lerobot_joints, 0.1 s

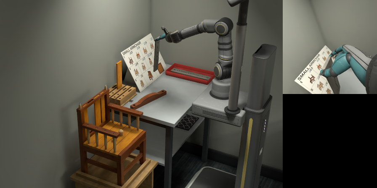R joints 39 -2 38 120 90 -34 0, 550 -102 706, 88 3 -47, 3 -100 -1, 33, tips 13 9 104, 13 70 105, 5 38 53. Torso joints 569. Base. Camera -718 2339 1782, 44 -77 -47, -87 -50 0
{"j1.pos": 39.0, "j2.pos": -2.1, "j3.pos": 38.4, "j4.pos": 120.0, "j5.pos": 90.4, "j6.pos": -34.3, "j7.pos": 0.0, "grip.pos": 40, "thumb_x.pos": 12.6, "thumb_y.pos": 9.0, "thumb_z.pos": 104.3, "index_x.pos": 12.7, "index_y.pos": 70.3, "index_z.pos": 105.3, "middle_x.pos": 5.3, "middle_y.pos": 38.0, "middle_z.pos": 52.5, "t1.pos": 569.2, "forward.pos": 0.0, "left.pos": 0.0, "turn_left.pos": 0.0}

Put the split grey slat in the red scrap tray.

{"j1.pos": 38.9, "j2.pos": -2.1, "j3.pos": 38.5, "j4.pos": 119.9, "j5.pos": 90.4, "j6.pos": -34.5, "j7.pos": 0.0, "grip.pos": 22, "thumb_x.pos": 15.6, "thumb_y.pos": 23.0, "thumb_z.pos": 103.3, "index_x.pos": 13.9, "index_y.pos": 56.5, "index_z.pos": 103.6, "middle_x.pos": 5.3, "middle_y.pos": 38.0, "middle_z.pos": 52.4, "t1.pos": 569.3, "forward.pos": -0.5, "left.pos": -22.4, "turn_left.pos": 0.0}
